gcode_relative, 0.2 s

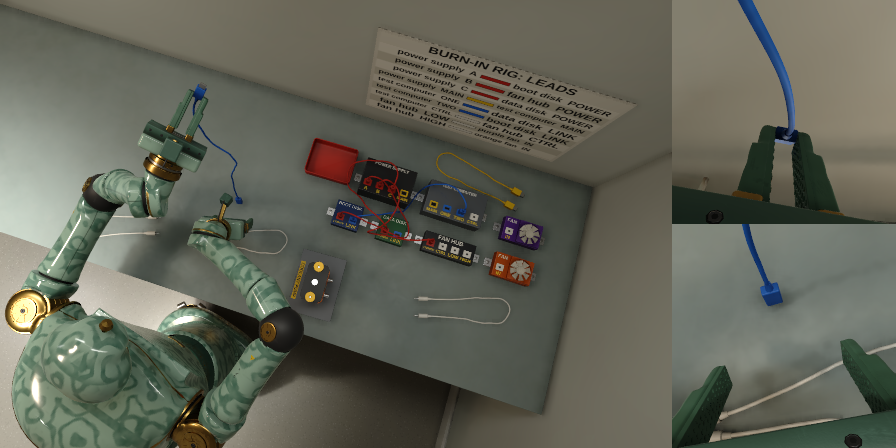R 544 31 65, 35 16 -92, 46 -89 2, 90. L 673 77 527, 93 1 36, -17 89 43, 16. Base. Camera 496 -334 1272, 16 9 -98, 54 -84 1

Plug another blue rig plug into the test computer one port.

T1 G91 G1 X24.1 Y12.3 Z-14.3 A-0.4 B0.3 C-0.2 S50.4
T2 G91 G1 X0.0 Y0.0 Z0.0 A0.0 B0.0 C0.0 S0.0
